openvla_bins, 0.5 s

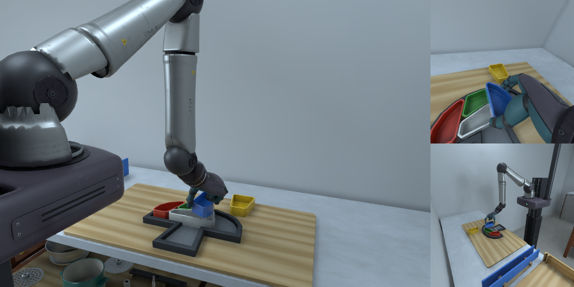R -33 168 924, -21 76 62, 87 -14 47, 70, tips 15 2 125, 24 90 125, 7 85 125, -10 43 56, -22 42 51. Base. Camera 501, 3 -97 -25

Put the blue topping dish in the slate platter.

165 133 125 130 65 111 147 128 128 128 128 128 128 128 128 128 128 128 128 128 128 128 128 128 128
